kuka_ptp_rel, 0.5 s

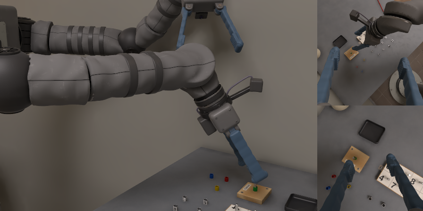R joints 82 15 -82 61 -136 74 10, 780 -46 99, 50 17 -85, 32 -95 0, 70. L joints 83 18 -39 70 -142 121 -69, 672 57 343, 21 -57 -79, -95 -30 -4, 124. Camera 743 -751 395, -22 95 -24, 97 23 1

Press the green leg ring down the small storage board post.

END
